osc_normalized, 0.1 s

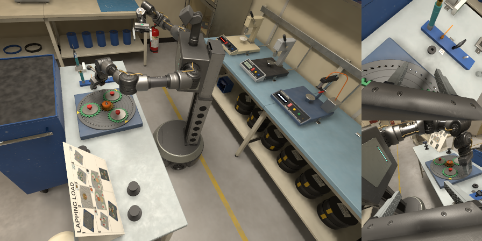R 389 -198 329, -12 87 -48, 99 16 4, 110. L 696 98 106, 38 -32 -87, -65 -76 0, 68. Base. Camera 306 1244 1093, -15 -65 -75, -99 6 14

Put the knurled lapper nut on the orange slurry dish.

[0.000, 0.000, 0.000, 0.000, 0.000, 0.000, -1.00, 0.062, -0.114, -0.046, 0.005, 0.001, -0.064, -0.24, 0.000, 0.000, 0.000]
